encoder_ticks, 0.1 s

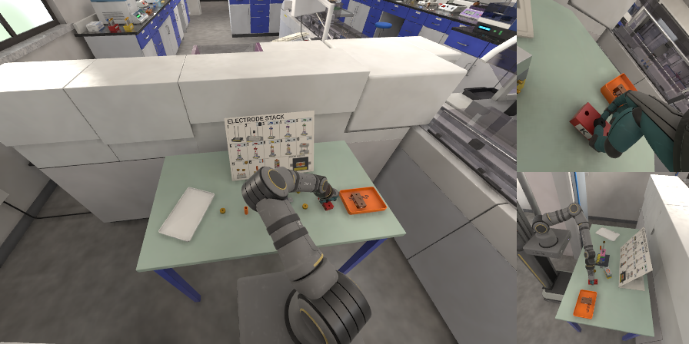R joints -28 69 -55 105 47 18 39, 462 -222 18, 1 0 -100, 18 -98 0, 6, tips 15 26 90, 15 51 92, 5 37 58. Torso joints 592. Base. Head -8 48. Camera 18 148 762, 66 -9 -74, -14 -99 0
1728,2833,1424,3245,2578,2251,2489,6,15,26,90,15,51,92,5,37,58,592,0,0,2048,1958,2594

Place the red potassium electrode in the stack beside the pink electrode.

1728,2833,1423,3244,2578,2252,2490,4,15,27,89,15,50,92,5,37,58,592,0,0,2048,1958,2594
